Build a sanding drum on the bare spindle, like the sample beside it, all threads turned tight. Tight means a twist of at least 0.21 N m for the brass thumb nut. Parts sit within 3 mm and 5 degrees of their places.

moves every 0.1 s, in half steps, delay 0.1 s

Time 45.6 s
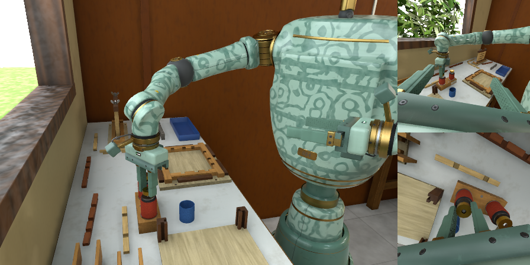C521 R467607416499600499430500572027e484541486 L551551393418507557558510581110e648592386

R506506502501608498500
R504506501501608496500e510526502
R504506501500606496500
R504506501501608498500
R504506500501608498500e504512500
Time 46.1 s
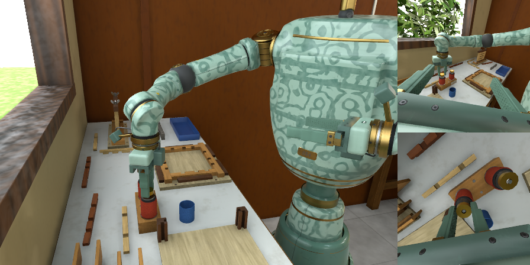C521 R467607416500600499524501597027e486546486 L551551394418507557558510581110e648592386

R504506500501608498500
R504506500501608498500e502504501
R504506500500608500500e499498502
R504506500500608500500
R503506499499608497500
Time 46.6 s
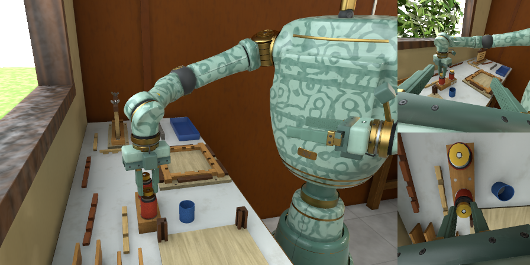C521 R467607416499600499595501531027e486547486 L551551394418507557558510581110e648592386

R503506499499608497500
R503506499501600498500
R503506499500562500500
R502506501498524499500
hold
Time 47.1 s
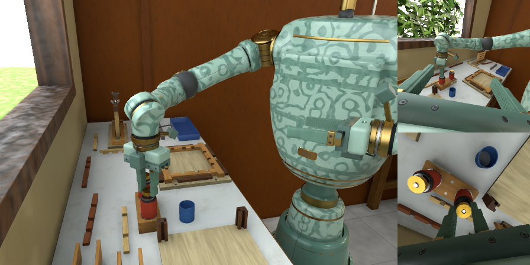C521 R468607416499600500585500447027e487551486 L551551394418507557558510581110e648592386

hold
R503506499501500498510
hold
hold
hold
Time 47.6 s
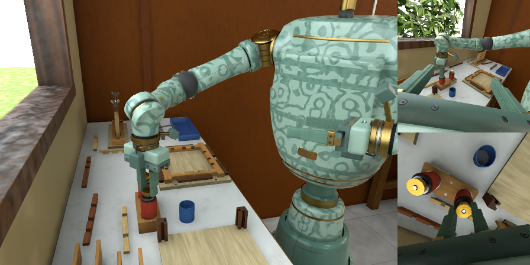C521 R468607416500600500584500445027e488551486 L551551394418507557558510581110e648592386

hold
R500500500
R500496500500492500500
R500496500500454500500
R502498501500414500500
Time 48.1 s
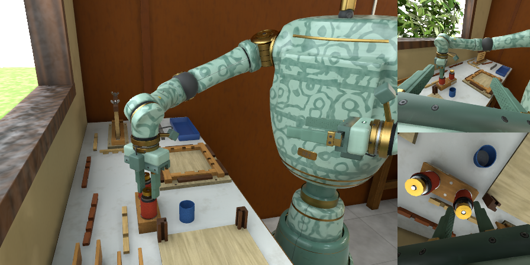C521 R468608416500600500585500448037e488552486 L551551394418507557558510581110e648592386

R501500503500396500500
R499498502498392499500
R499498502498392499500
R500498500499392502500
R502498501499390502500
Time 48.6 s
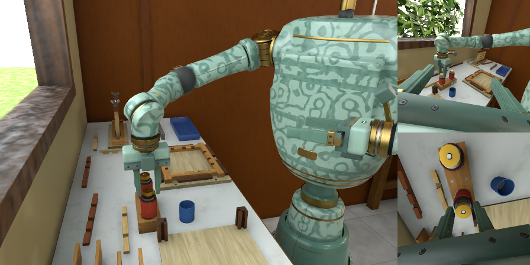C521 R468607416500600499593500537037e486547486 L551551394418507557558510581110e648592386

R500496500500392500500
R500498500500392500500
R500498500500392500500
R499498502500392500500
R501498503498390499500
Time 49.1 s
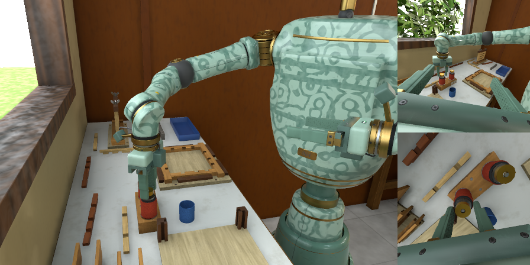C521 R468607416500600500516500599037e484541486 L551551393418507557558510581110e648592386

R502498501498390499500
R500500500500392500500
R500498500499392502500
R499498502499392502500
R499498502498392499500
